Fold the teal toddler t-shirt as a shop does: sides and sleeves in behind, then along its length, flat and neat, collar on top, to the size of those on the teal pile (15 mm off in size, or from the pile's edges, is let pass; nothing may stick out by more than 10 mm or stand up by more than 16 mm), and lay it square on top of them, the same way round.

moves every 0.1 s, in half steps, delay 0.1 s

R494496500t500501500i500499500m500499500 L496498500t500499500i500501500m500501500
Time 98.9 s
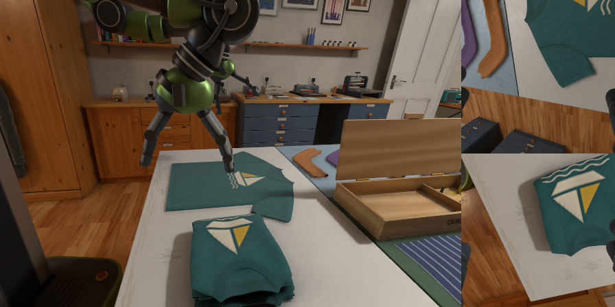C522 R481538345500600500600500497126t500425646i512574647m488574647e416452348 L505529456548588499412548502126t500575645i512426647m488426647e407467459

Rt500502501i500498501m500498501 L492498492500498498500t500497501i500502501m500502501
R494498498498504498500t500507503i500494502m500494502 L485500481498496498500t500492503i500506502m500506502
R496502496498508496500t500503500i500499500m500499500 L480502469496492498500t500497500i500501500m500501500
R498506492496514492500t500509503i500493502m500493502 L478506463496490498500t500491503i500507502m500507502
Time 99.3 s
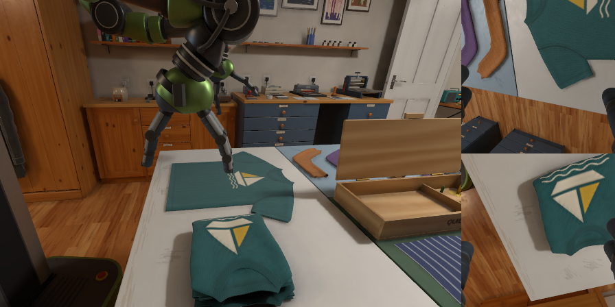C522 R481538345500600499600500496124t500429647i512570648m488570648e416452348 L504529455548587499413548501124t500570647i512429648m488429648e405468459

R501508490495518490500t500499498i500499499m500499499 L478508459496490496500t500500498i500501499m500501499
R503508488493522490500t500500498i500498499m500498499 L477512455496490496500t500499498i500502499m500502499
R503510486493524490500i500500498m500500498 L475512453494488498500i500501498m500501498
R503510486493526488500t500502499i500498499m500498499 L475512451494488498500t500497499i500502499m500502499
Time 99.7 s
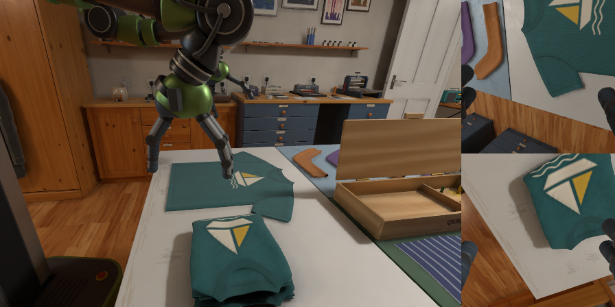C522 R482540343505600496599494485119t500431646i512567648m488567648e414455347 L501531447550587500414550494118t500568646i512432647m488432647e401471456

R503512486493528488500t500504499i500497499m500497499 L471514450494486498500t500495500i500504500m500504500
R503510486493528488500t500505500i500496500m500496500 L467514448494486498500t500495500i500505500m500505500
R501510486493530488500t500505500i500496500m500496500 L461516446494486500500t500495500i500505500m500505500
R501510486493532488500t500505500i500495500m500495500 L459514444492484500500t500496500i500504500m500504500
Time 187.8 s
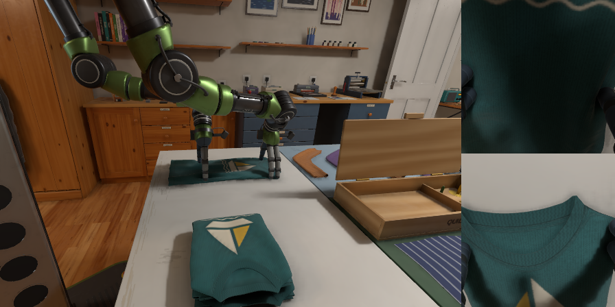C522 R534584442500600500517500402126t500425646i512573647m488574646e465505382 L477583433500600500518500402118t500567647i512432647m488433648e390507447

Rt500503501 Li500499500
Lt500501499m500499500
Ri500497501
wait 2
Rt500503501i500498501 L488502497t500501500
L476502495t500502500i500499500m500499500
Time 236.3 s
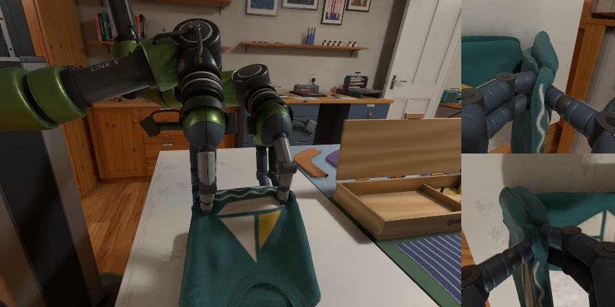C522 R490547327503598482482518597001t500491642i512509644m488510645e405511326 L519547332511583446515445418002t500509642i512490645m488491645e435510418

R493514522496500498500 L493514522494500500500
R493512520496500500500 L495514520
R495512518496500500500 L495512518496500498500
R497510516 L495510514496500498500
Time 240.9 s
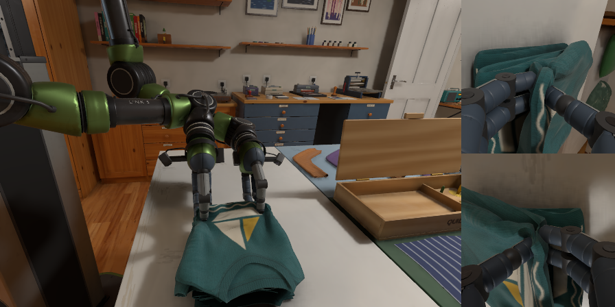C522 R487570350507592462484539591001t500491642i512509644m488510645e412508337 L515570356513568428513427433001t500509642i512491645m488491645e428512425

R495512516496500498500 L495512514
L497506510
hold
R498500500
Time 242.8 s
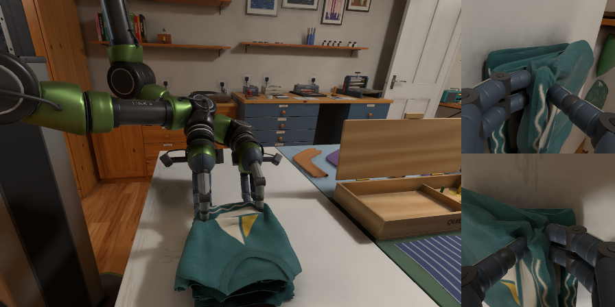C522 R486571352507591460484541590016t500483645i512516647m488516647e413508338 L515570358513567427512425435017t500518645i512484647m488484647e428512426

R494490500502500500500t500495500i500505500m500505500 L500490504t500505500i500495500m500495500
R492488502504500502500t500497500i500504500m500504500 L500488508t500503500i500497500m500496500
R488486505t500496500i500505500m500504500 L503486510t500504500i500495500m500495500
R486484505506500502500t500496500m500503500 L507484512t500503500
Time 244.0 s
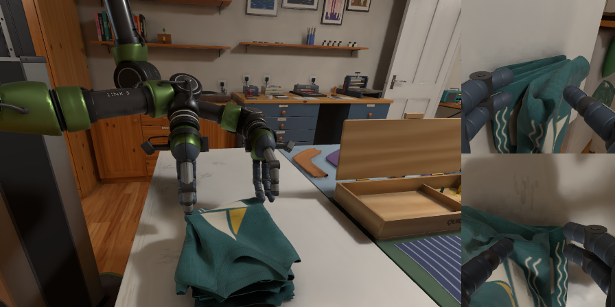C522 R477565352505596473480527594048t500467646i512532647m488532647e404511332 L523564363511572431510430429047t500533646i512469647m488468647e432511425

R460496474510488503500 L537494482530512500500
R464498470510488503500 L533498476528512500500
R470502466510488503500 L530500470528512500500
R474504463510488503500 L526504466528510500500
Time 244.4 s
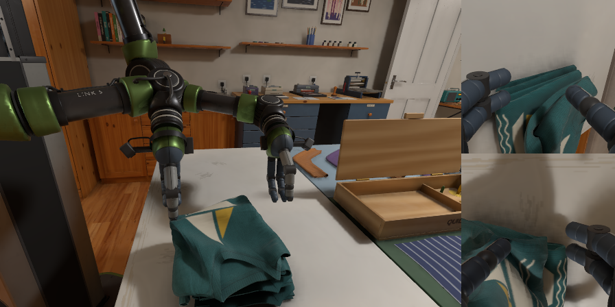C522 R471564348505598480473520594052t500465646i512534647m488534647e395512325 L530564360506583444505444417052t500535646i512466647m488466647e442509423

R480508461510488503500 L522506463528510498500
R484510461510490503500 L518510459528510498500
R488512459510490503500 L516510457528512498500
R490514459510488503500 L514512457528512500500
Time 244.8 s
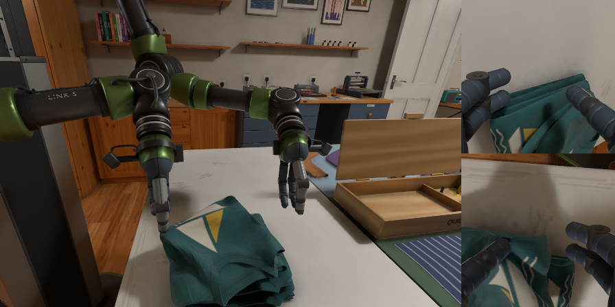C522 R468566341503599487466514593052t500465646i512534647m488534647e387512319 L534566354503591459499459409052t500535646i512466647m488466647e450506418

R496516460510488503500 L512512457526510500500
R498516462510488503500 L508514459526510500500
R500516466510490501500 L504514464526510498500
R500514470510490501500 L502514468526510498500
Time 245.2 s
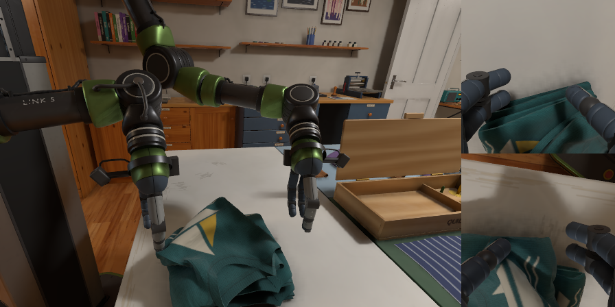C522 R467569334501600493459507591052t500465646i512534647m488534647e382512317 L536569347500597474493474404052t500535646i512466647m488466647e458502411

R502512474510490501500 L500512472524510501500
R503510480508490502500 L501510476524510501500
R501506488506494502500
hold
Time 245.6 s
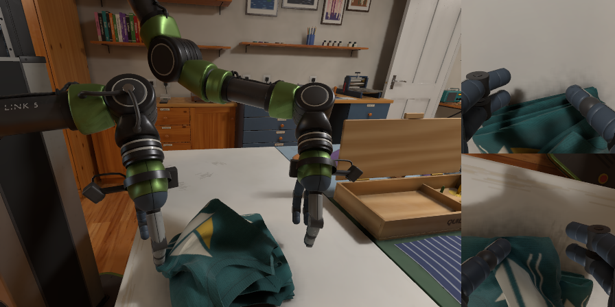C522 R468571330500600499453501588052t500465646i512534647m488534647e378511316 L537571342499599489487489401052t500535646i512466647m488466647e464497405

hold
hold
hold
R498500500 L498498500
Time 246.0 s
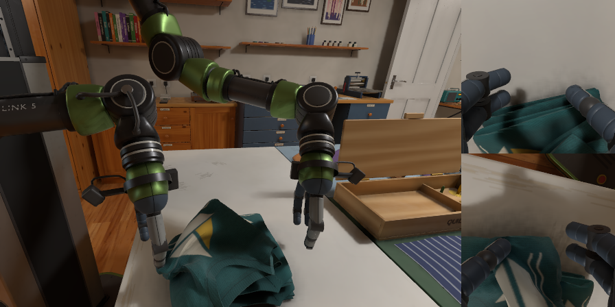C522 R468571329500600500453500588052t500465646i512534647m488534647e378511316 L537571342499600491486491401052t500535646i512466647m488466647e465496403

hold
R500502500
hold
hold
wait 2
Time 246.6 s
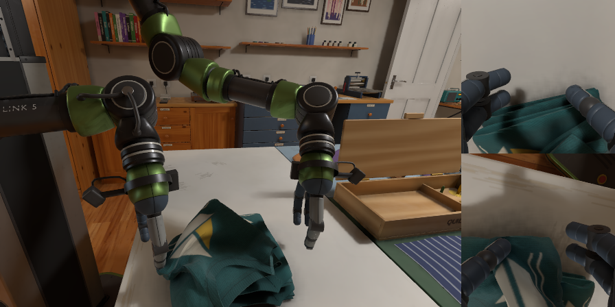C522 R468571329500600500453500588052t500465646i512534647m488534647e378511317 L537571342499600491487490401052t500535646i512466647m488466647e465496403

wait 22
R499496510498502500500 L498490504500498500500
R499492520 L497482510498496500500
R502488528498506498500 L497474514494494500500
R504488532498506498500 L495472520492494500500
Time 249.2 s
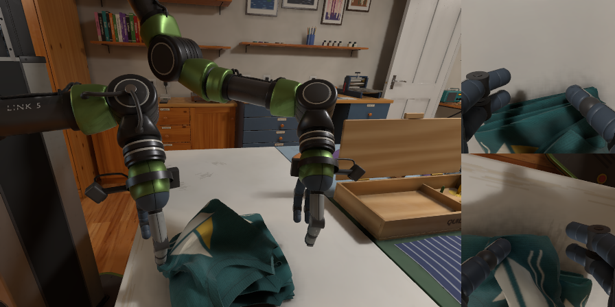C522 R468571331500600499454500589052t500465646i512534647m488534647e379511317 L537569343499599490488490401052t500535646i512466647m488466647e465497404

R506486536496508498500 L495468524492492498500
R508486538496508500500 L494466528492492498500
R512486539496510498500 L490466533492490500500
R512490539496510498500 L488464537490490501500
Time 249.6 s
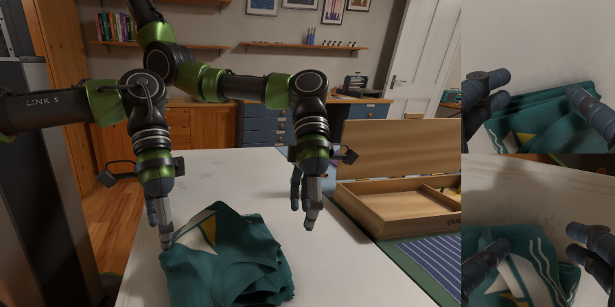C522 R469568337501600497458503591052t500465646i512534647m488534647e383512317 L536564347500599485492485401052t500535646i512466647m488466647e460500408

R516490539496512498500 L484464541490488501500
R516492537496512498500 L482466543490488501500
R518492537496512498500 L481468545490488501500
R520494535494512498500 L479470545490488499500
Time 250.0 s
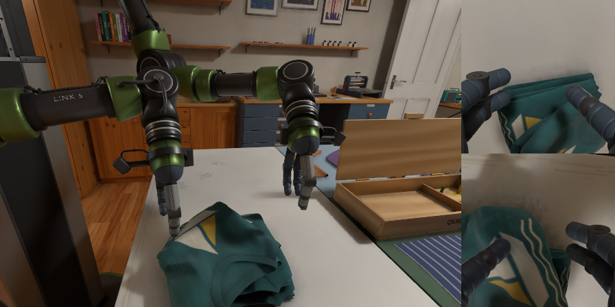C522 R472567344502600494465506593052t500465646i512534647m488534647e389512320 L534558354501598479500479402052t500535646i512466647m488466647e453505413

R522498531494512498500 L477472545490488499500
R524500529494510498500 L475476544490490501500
R522502527496510498500 L474480542490490501500
R521502525496510498500 L474484538490490501500
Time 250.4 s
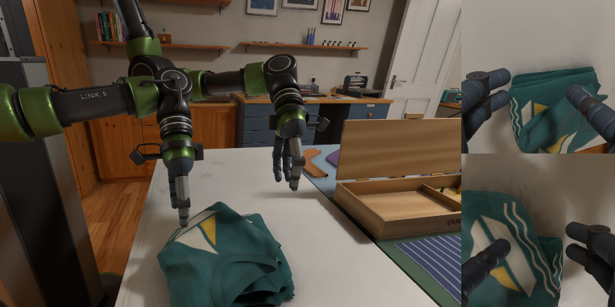C522 R476567349502600491471510595052t500465646i512534647m488534647e396512325 L530553361503596473506473404052t500535646i512466647m488466647e445508419

R521502521496510498500 L474488534490490501500
R521504519496510498500 L476490527490490501500
R517506515496510500500 L477494523492490498500
R515506513498508498500 L479496519492492498500
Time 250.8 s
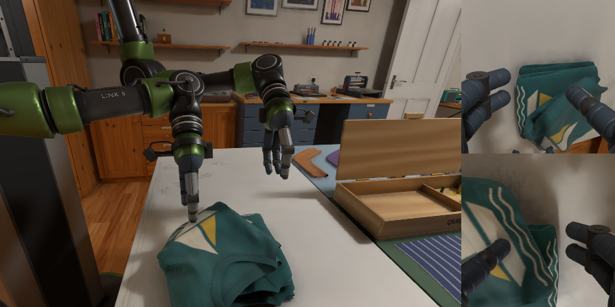C522 R480568353502599488477512597052t500465646i512534647m488534647e402511329 L526551367505594467512467406052t500535646i512466647m488466647e438510422

R515506511498506498500 L481500515494492500500
R513504509498506498500 L485500511494494500500
L488500505
R502500502
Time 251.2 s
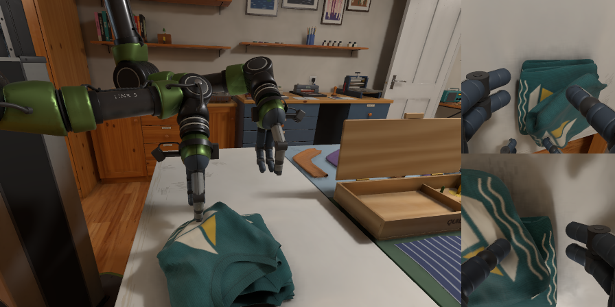C522 R483569355502599486481514597052t500465646i512534647m488534647e406510332 L523551369507593464516463408052t500535646i512466647m488466647e432511424

hold
hold
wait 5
R496476496502498500500 L494500498502498500500t500502500i500498500m500498500
R493458490504496502500 L488500497502494500500
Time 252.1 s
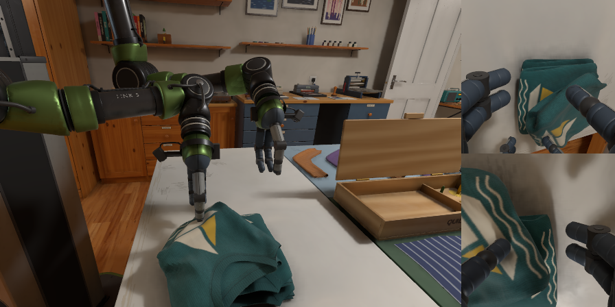C522 R483569355502599486482514597052t500465646i512534647m488534647e407510332 L523551369507593463516463409052t500535646i512466647m488466647e432511424

R489446483508496502500 L480500495504492502500t500501500
R485452477508494502500 L473498492504490502500
R480460471510494501500 L469498488506490502500
R478468467510492503500 L463500486506488502500
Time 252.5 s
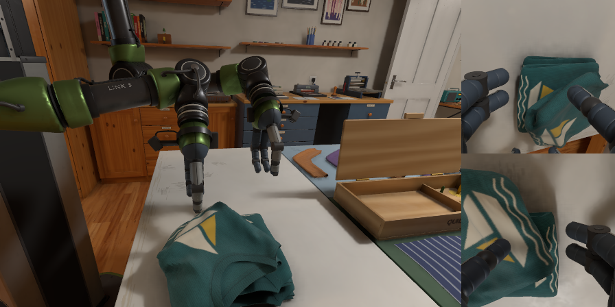C522 R482561353502599490479510597052t500465646i512534647m488534647e404511330 L520551369507594465520465409055t500537646i512465647m488465647e429512425

R478474463510492503500 L457502484506486502500
R478480463510492503500 L451504483506486502500
R476486461508492502500 L447506479506486504500
R476488461510492501500 L443508477506486504500
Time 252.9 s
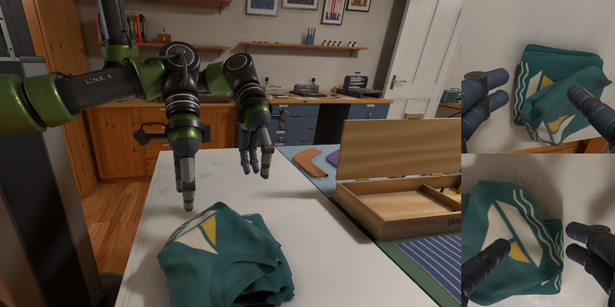C522 R478556347500600496475504597052t500465646i512534647m488534647e399512325 L514552366509595470528469409055t500537646i512465647m488464647e422512426

R476492461510492503500 L443510477508484504500
R478496463510494503500 L443514477508484502500
R480498465508494504500 L447518477508482502500
R480500467508494502500 L449522479506482504500
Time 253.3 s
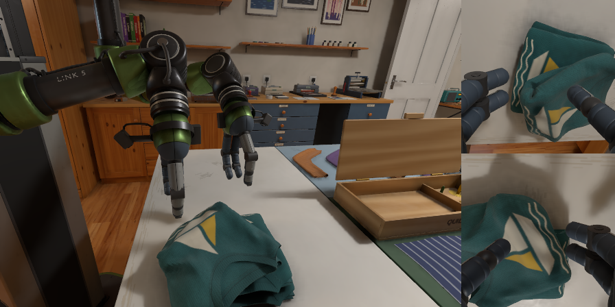C522 R475555341498600503470497595052t500465646i512534647m488534647e392512322 L504554362509596475537474411055t500537646i512465647m488464647e415512429

R482500469508494502500 L455524481506484504500
R482502471508494502500 L459528484508484504500
R486502475506494502500 L465530486508484502500
R487504479506494502500 L471532488508484502500
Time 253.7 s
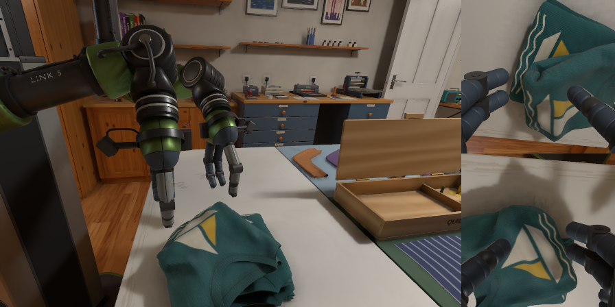C522 R472555335497600508467492594052t500465646i512534647m488534647e387512320 L496558359510598481546478414055t500537646i512465647m488464647e411512433

R489502483506494502500 L477534491506488502500
R491502484506496502500 L484534495504492502500
R491502486504496502500 L488534497
R493502490 L492532498
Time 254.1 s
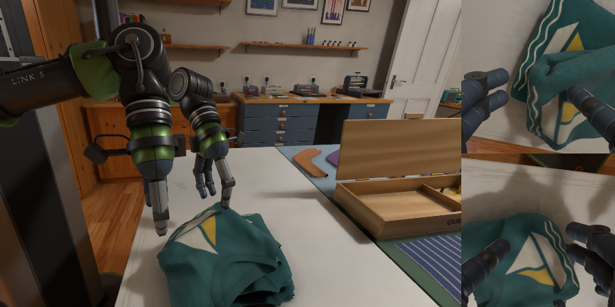C522 R470556332495599512464488592052t500465646i512534647m488534647e384512319 L492564357510598486553483417055t500537646i512465647m488464647e410512434

R496502494502498500500 L494532498
L496530500
L496528500
R498498500 L498522500
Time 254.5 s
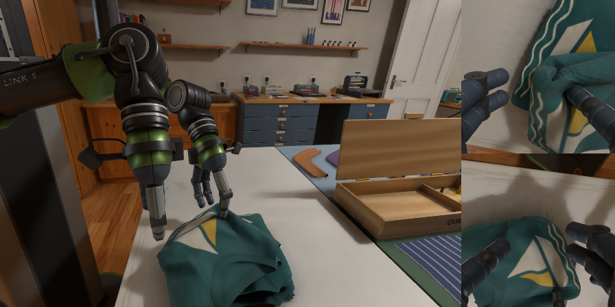C522 R470556330495599513463486592052t500465646i512534647m488534647e383512319 L491570357510599486554483418055t500537646i512465647m488464647e410512434

L498514500
L498506500
hold
hold
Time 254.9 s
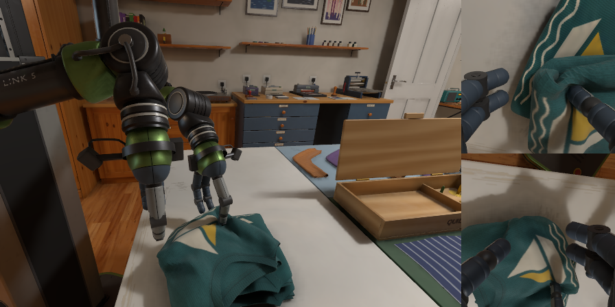C522 R470556330495599513463486592052t500465646i512534647m488534647e383512319 L491573357510598486554483418055t500537646i512465647m488464647e410512434

hold
hold
hold
hold
L498500502
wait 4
Lt500500499
L498502500
hold
L498500500
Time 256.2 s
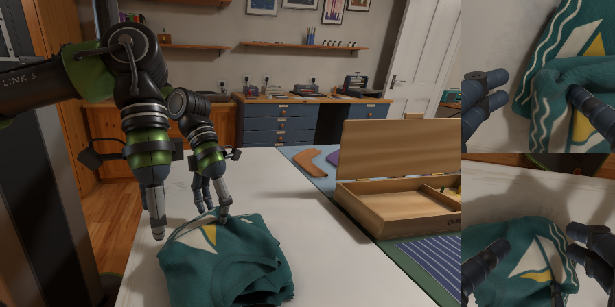C522 R470556330495599513463486592052t500465646i512534647m488534647e383512319 L491574357510598486554483418055t500537645i512465647m488464647e410512434

hold
Lt500500501
hold
L498502500t500499501
hold
L498500500
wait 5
L500500500498500500500t500498500i500502500m500502500
L500502498496500498500t500494499i500504499m500505499
L502502496494500498500t500499500i500501500m500501500
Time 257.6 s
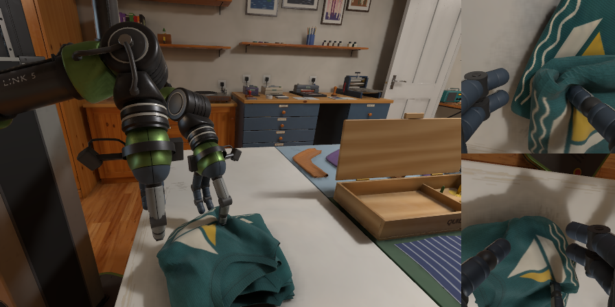C522 R469556330495599513463486592052t500465646i512534647m488534647e383512319 L491573357510598485554482418054t500536646i512465647m488465647e410512434

L502502496494498496500t500495499i500504499m500504499
L502500496494498496500t500497500i500503500m500503500
L502500496494500494500t500495500i500504500m500505500
L502500494492500494500i500504501m500504501
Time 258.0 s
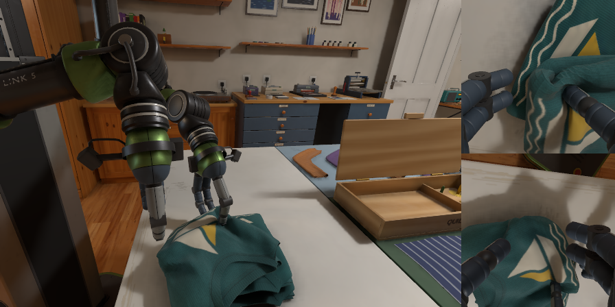C522 R469556330495599513463486592052t500465646i512534647m488534647e383512319 L492574356512597481554478419046t500532645i512469646m488469646e410511435

L502500494492500494500t500496500i500504500m500504500
L502500494490500493500t500496500i500504500m500501500
L504502494488500493500t500496500i500505500m500501500
L504502494487500491500t500496500
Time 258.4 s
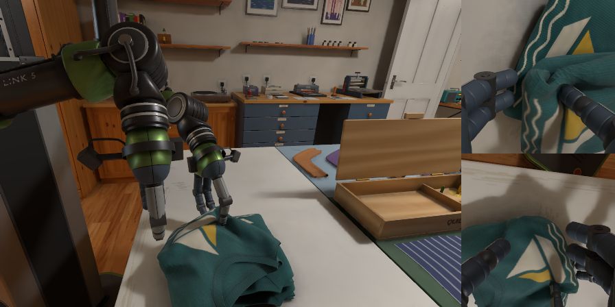C522 R469556330495599513463486592052t500465646i512534647m488534647e383512319 L492574355516596476553471420039t500528645i512473646m488470647e409511436

L504504494485500491500t500496500i500504500m500501500
L502502494485500491500t500496500i500505500m500501500
L502502496483500489500t500492500
L502500494481500487500t500495500i500501500m500501500
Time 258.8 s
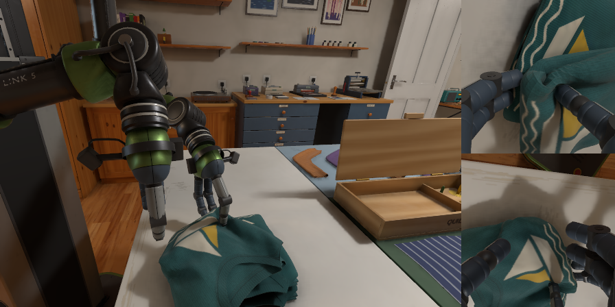C522 R469556330495599513463486592052t500465646i512534647m488534647e383512319 L493574353520593468551462423033t500524645i512478646m488469647e407511437

L502502496481500487500t500492500i500499500
L500502496479500487500t500495500
L502502496481500487500t500495500
L502500496481500489500t500494500
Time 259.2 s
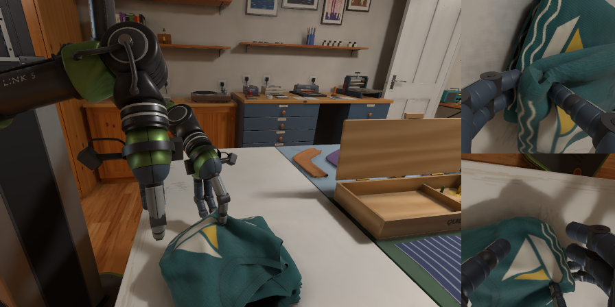C522 R469556330495599513463486592052t500465646i512534647m488534647e383512319 L494574352527587458547450428028t500518646i512477646m488469647e404510438

L504500496483498489500t500494499
L500500496485498491500t500493499
L500502498490500493500t500493499
L500502500494500494500
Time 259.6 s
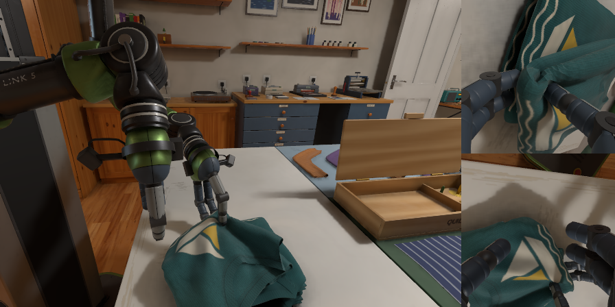C522 R469556330495599513463486592052t500465646i512534647m488534647e383512319 L494574352532581451545441433023t500513646i512477647m488469647e403510439

Lt500494500
Lt500496499i500502500m500502500
L500500498498500500500t500493497i500505499m500506499
Lt500493496i500506499
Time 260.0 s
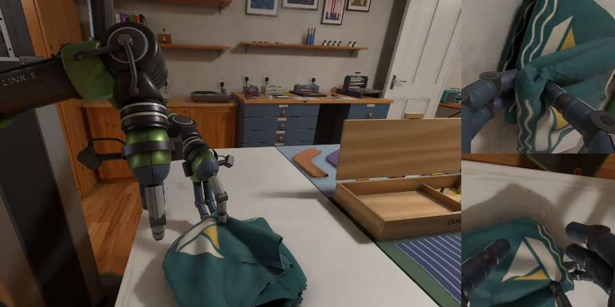C522 R469556330495599513463486592052t500465646i512534647m488534647e383512319 L494574352534579449544439434021t500511647i512477647m488469647e402510439

hold
hold
hold
hold
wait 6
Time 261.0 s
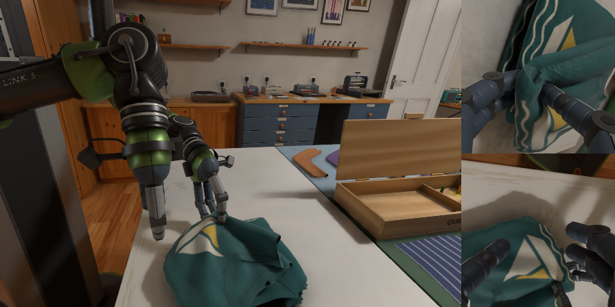C522 R469556330495599513463486592052t500465646i512534647m488534647e383512319 L494574352534579448544438434017t500509645i512480646m488471647e402510439

hold
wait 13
L498498498506502502500
L498494498510502505500
L498490496515502509500
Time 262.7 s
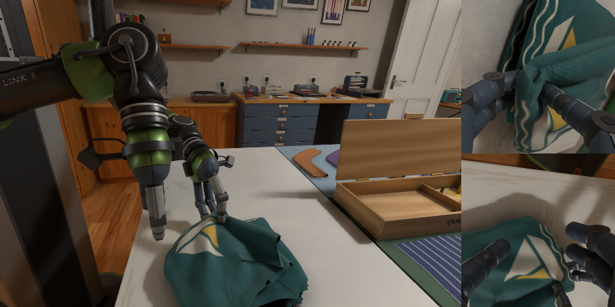C522 R469556330495599513463486592052t500465646i512534647m488534647e383512319 L494574352533579449544439434016t500509645i512480646m488472646e402510439

L498488498517500511500
L500488498517500511500
L500488500517500509500t500496499i500503499m500502500
L500488500514498507500
